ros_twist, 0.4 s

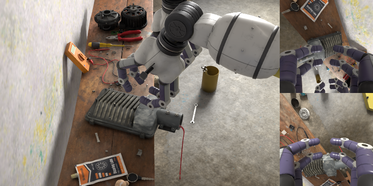R 858 -236 119, -1 0 -100, -65 76 0, 34, tips 29 -35 212, 29 25 211, -29 25 211, -29 -27 211. L 1037 -65 169, 30 -26 -92, 57 -72 39, 35, tips 29 35 214, 29 -26 211, -29 -25 211, -29 26 211. Camera 1301 827 1035, -21 -70 -68, -95 30 -2

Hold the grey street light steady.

right_twist: {linear: {x: 0.069, y: 0.060, z: -0.071}, angular: {x: 0.00, y: 0.00, z: 0.32}}
right_gripper: {position: 0.022}
right_thumb: {thumb_x: 0.000, thumb_y: 0.018, thumb_z: 0.001}
right_index: {index_x: 0.000, index_y: -0.005, index_z: 0.001}
right_middle: {middle_x: 0.000, middle_y: -0.005, middle_z: 0.001}
right_ring: {ring_x: 0.000, ring_y: 0.009, ring_z: 0.002}
left_twist: {linear: {x: 0.146, y: -0.092, z: -0.098}, angular: {x: -0.21, y: -0.03, z: 0.30}}
left_gripper: {position: 0.021}
left_thumb: {thumb_x: 0.000, thumb_y: -0.019, thumb_z: 0.000}
left_index: {index_x: 0.000, index_y: 0.006, index_z: 0.000}
left_middle: {middle_x: 0.000, middle_y: 0.004, middle_z: 0.000}
left_ring: {ring_x: 0.000, ring_y: -0.005, ring_z: 0.000}
